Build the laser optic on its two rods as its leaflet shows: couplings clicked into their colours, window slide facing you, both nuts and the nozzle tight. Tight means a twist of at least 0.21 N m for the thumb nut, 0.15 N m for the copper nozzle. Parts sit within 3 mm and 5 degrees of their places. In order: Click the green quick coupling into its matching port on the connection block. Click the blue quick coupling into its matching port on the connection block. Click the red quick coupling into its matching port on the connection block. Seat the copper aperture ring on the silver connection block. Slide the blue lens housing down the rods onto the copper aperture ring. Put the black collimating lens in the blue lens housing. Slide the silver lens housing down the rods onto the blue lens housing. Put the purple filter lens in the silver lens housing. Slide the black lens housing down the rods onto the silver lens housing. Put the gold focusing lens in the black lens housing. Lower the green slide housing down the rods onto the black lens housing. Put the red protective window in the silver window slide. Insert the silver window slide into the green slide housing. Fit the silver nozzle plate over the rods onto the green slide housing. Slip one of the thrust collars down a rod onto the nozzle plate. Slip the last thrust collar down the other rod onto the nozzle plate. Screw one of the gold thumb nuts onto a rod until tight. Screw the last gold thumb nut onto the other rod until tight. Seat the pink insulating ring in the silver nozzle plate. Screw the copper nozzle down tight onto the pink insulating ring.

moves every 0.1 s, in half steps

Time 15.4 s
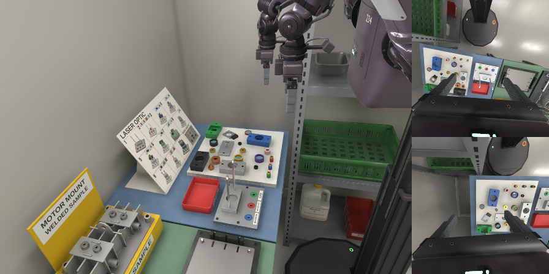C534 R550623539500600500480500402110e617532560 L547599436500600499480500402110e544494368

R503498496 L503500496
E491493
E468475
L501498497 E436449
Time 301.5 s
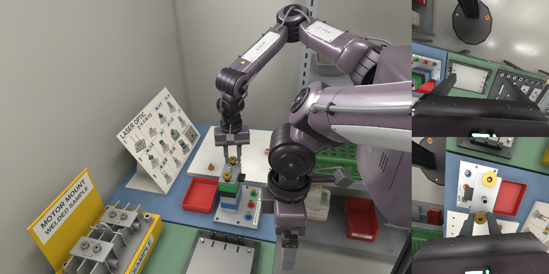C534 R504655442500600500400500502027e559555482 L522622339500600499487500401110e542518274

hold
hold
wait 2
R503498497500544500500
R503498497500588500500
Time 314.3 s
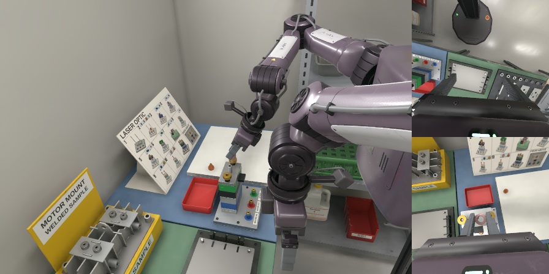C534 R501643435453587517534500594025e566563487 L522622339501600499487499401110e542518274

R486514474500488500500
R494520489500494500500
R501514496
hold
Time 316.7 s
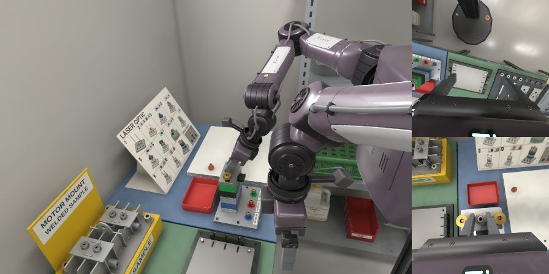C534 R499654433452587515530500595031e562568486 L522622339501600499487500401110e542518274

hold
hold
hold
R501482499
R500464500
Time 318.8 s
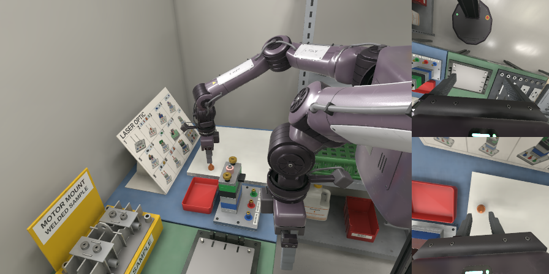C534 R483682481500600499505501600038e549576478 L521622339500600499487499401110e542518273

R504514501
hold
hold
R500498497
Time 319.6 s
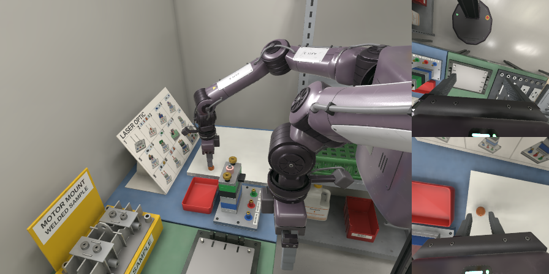C534 R483686481500600500504500600038e548579476 L522622339500600499487499401110e542518273

R501534499
R501528499
R503518497
R503508497
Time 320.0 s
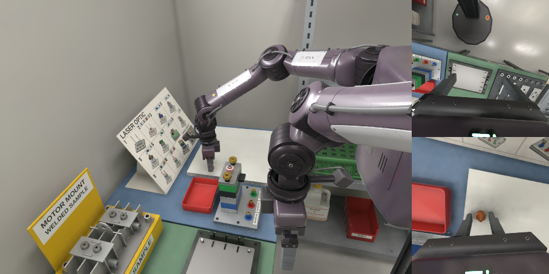C534 R483693481500600500504500600038e547582474 L522622339501600499487499401110e542518273

hold
hold
R501496499500500500462
hold
R503498497
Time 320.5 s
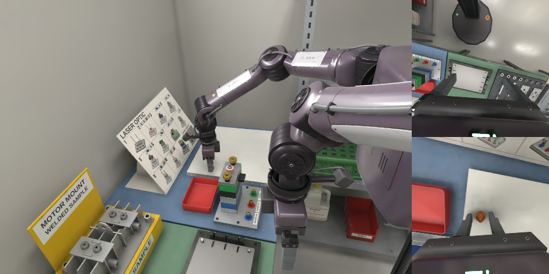C534 R483693482500600500504500600038e546583474 L522622339500600499487500401110e542518273

hold
hold
hold
hold
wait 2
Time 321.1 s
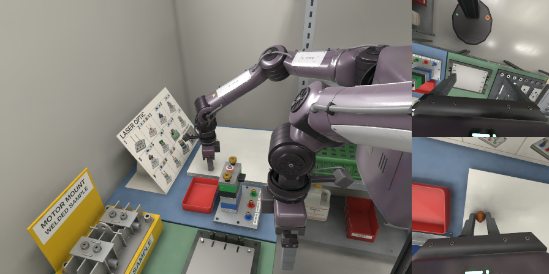C534 R483693481500600500504500600024e546583474 L522622339500600499487499401110e542518273

R503478497
R503458497e504470504
R505434491500496500500e509458511
R509418478500490500500
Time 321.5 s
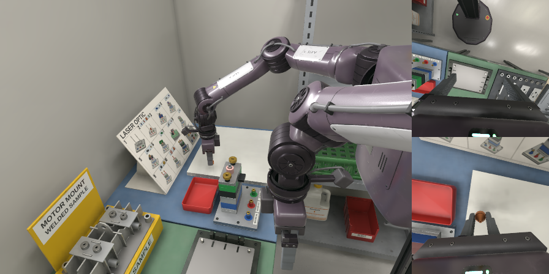C534 R484683480500600500502500600024e548577477 L522622339501600499487499401110e542518273

R517414456500480500500
R525418435500468500500
R529420428501464499500
R527422427501462499500
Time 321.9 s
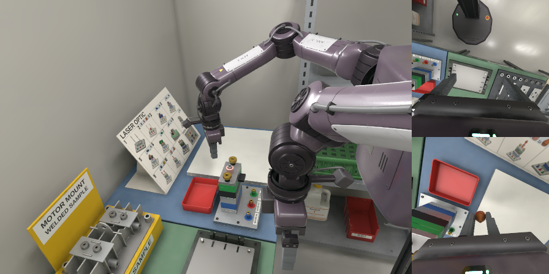C534 R489665467499600500478500598024e555567482 L522622339501600499487499401110e542518273

R527424427499462499500
R527424427499464499500
R529426425500462500500e498466493
R528434423501462499500e494450486
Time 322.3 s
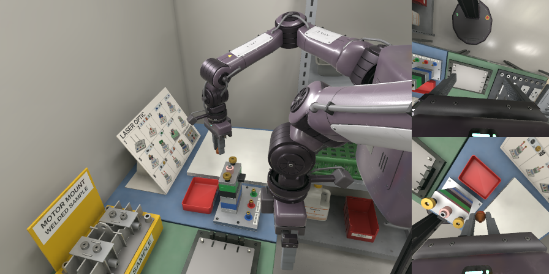C534 R494649451499600500451499587024e558560483 L522622339501600499487499401110e542518274

R530452418500464497500e485458481
R531472417499468499500e481480482
R526492428499474499500e481490485
R521504446500480500500
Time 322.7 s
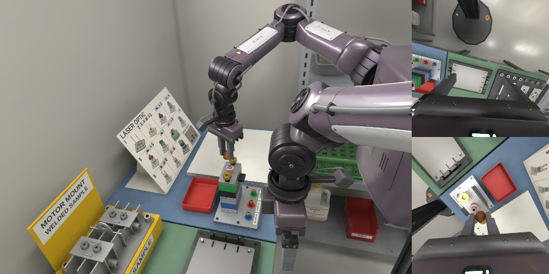C534 R500645435500600500433500574024e556554479 L522622338501600499487500401110e542518274

R514516467500488500500
R508522483500494500500
R504516493
hold
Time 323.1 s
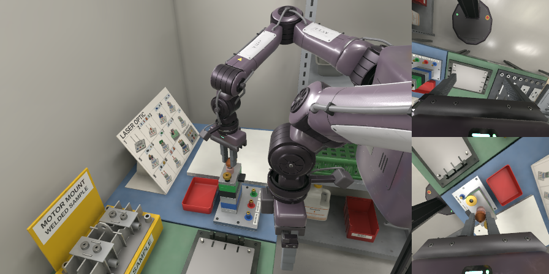C534 R501648432500600500430500571024e553555478 L522622339501600499487500401110e542518274

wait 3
R503498500
hold
R503498500
hold
hold
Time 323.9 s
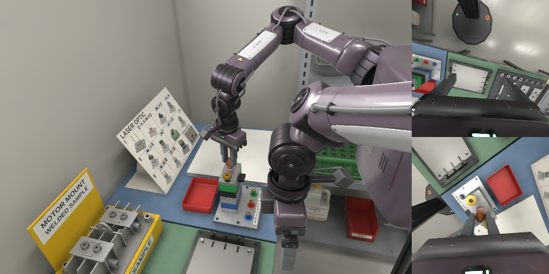C534 R501648432500600500430500571024e553555478 L522622339500600499487500401110e542518274

R503502500
R504504498
R503506497
R503506497
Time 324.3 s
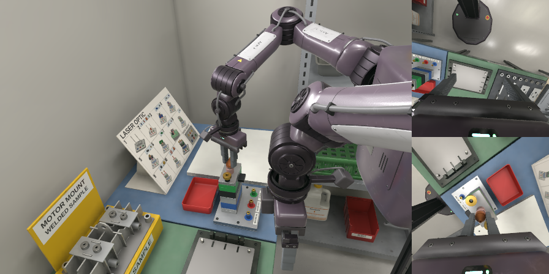C534 R501649432500600500430500571024e553555478 L522622339500600499487500401110e542518274

R501506499
R501506499
hold
hold
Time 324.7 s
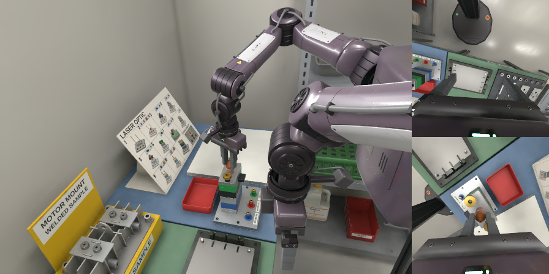C534 R501651432500600500430500571024e553556478 L522622339501600499487500401110e542518274

hold
hold
R503498497499544501500
R503498497499588501500
R504498496500602500500
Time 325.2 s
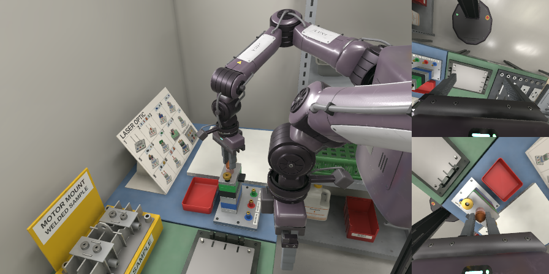C534 R501651432500600500456500590024e553557479 L522622339501600499487500401110e542518273

R504498496499604499500e494496495
R504498496499606499500e496486493
R504498496500606500500
R504498496500604500500
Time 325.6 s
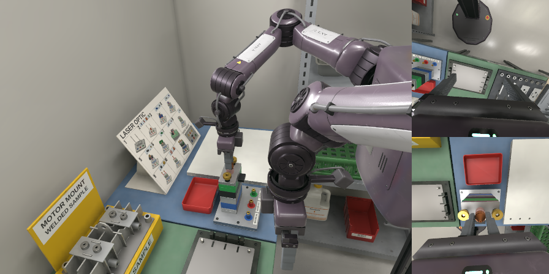C534 R501651433500600500533500594024e553557478 L522622339501600499487499401110e542518273

R504498496500604500500e494500497
R505498494499604501500e496494496
R504498493499604501500e497500497
R504498493499606499500e496506499
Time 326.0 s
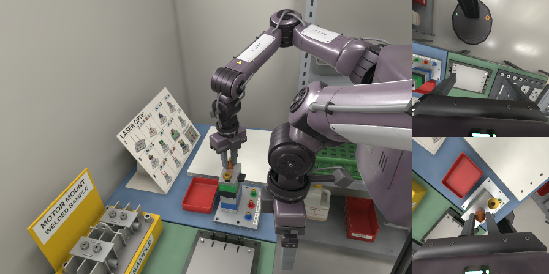C534 R501651433500600501590500544024e553557479 L522622339501600499487499401110e542518274

R504498493497606500500e496498496
R503498494499604501500e497498497
R503498494500604500500
R501498493500606500500e494502497
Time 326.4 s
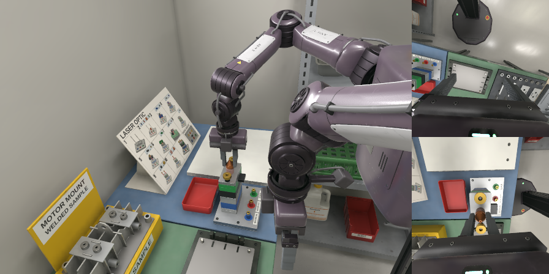C534 R501651433500600501597500476024e553558479 L522622339501600499487499401110e542518274

R501498493499606501500e497492497
R501498493499604501500
R501498493499604501500e499510501
R500498494499604501500e496492493
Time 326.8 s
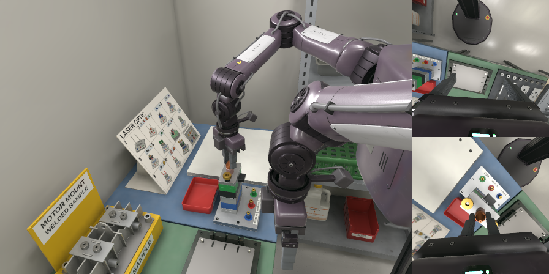C534 R501651433500600501543500410024e553558479 L522622339501600499487499401110e542517274

R500498494500604500500
R500498494500606500500e496506499
R500500494499598501510
R501500496499562501509
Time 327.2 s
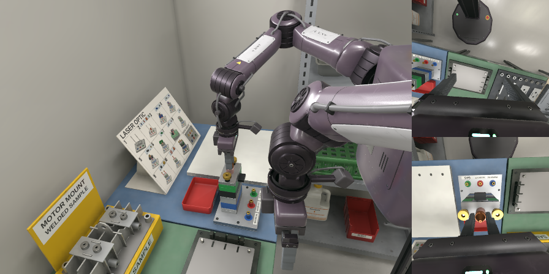C534 R501651432501600500468500405024e553558479 L522622339500600499487500401110e542518274

hold
R500498497500504500500
hold
R503498500
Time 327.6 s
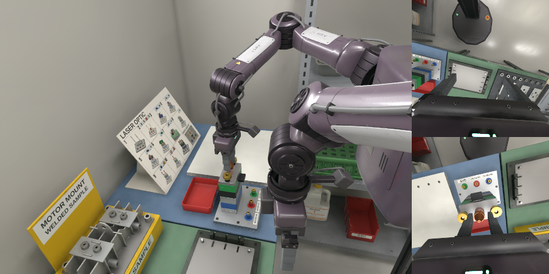C534 R501651432500600500459500409033e553559479 L522622339501600499487500401110e542518274

hold
hold
hold
hold
hold
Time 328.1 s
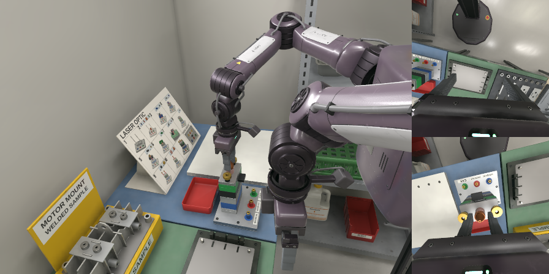C534 R501651432500600500459500409033e553559479 L522622339500600499487500401110e542518274

R501498499500454500500e494488492
R501498499500408500500
R503498497500392500500
R503498497500392500500e494484492
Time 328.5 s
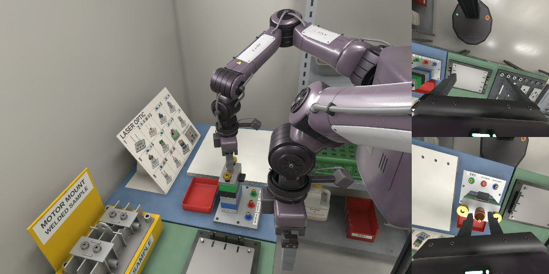C534 R501651432501600500512500401033e553557478 L522622339500600499487500401110e542518273

R503498500500392500500
R501498499499392501500
R503500500500392500500e497486494
R503498500501392501500
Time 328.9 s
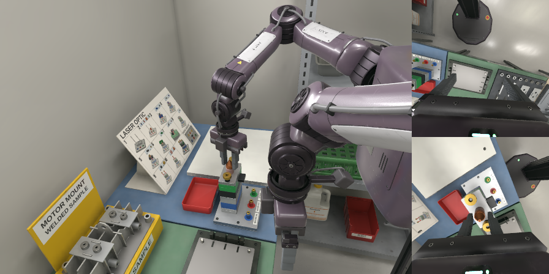C534 R501651432500600500574499433033e553553477 L522622339500600499487500401110e542518274

R501498499501392501500
R501500499500392500500e495482490
R501498499500392500500
R504498498500392500500e499500499
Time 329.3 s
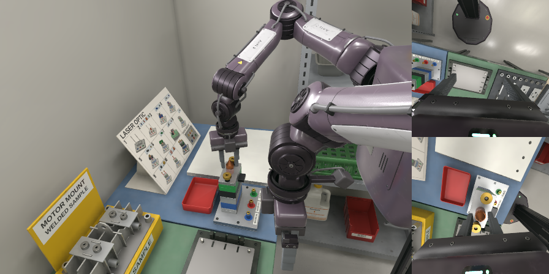C534 R501651432500600500600500509033e552550476 L522622339501600499487500401110e542518274

R504498498500392500500
R503498500500392500500
R501498499500390500500e497504500
R501500499500392500500
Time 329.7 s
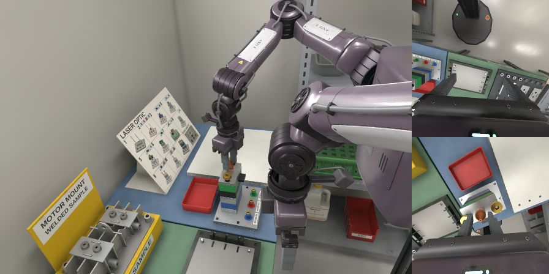C534 R501651432500600500553500585033e552550476 L522622339500600499487500401110e542518273

R501500499500392500500e497504500
R501498499499392501500
R503498500500392500500
R503498500500392500500e496502499
